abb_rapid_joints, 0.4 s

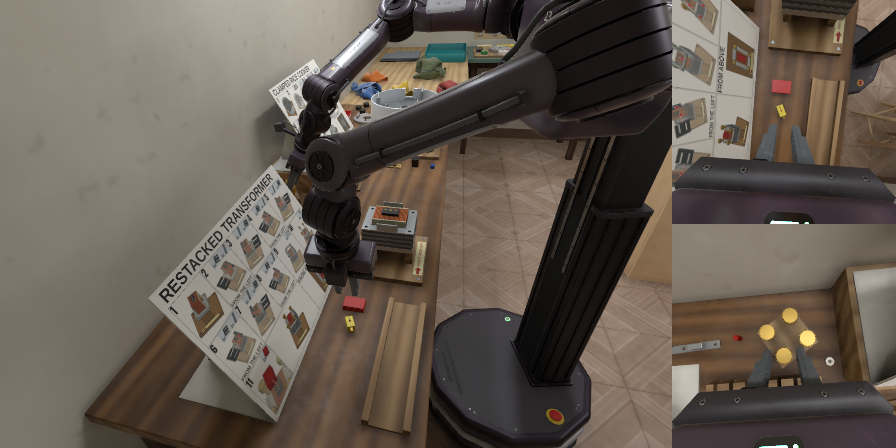R joints 91 23 -123 67 -48 -10 -26, 669 -204 107, 41 -12 -91, -27 -96 0, 34. L joints 104 46 -131 84 -54 27 -156, 520 278 142, -7 -25 -97, -96 27 0, 20. Torso joints 791. Base. Camera 514 775 629, 3 -82 -57, -100 0 -6
T_ROB_R: MoveAbsJ [91.1,23.0,-123.1,67.3,-48.4,-9.7,-26.3], vmax, fine, tool0;
T_ROB_R: g_MoveTo 34.0;
T_ROB_L: MoveAbsJ [104.1,46.2,-131.1,83.8,-53.8,26.7,-156.1], vmax, fine, tool0;
T_ROB_L: g_MoveTo 19.7;
Set_torso [791.4];
Set_base [0.0,0.0,0.0];

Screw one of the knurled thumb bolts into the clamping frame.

T_ROB_R: MoveAbsJ [88.9,22.2,-123.6,65.4,-46.5,-10.1,-26.9], vmax, fine, tool0;
T_ROB_L: MoveAbsJ [104.2,46.2,-131.1,83.8,-53.8,26.7,-156.0], vmax, fine, tool0;
Set_base [0.1,0.1,0.0];
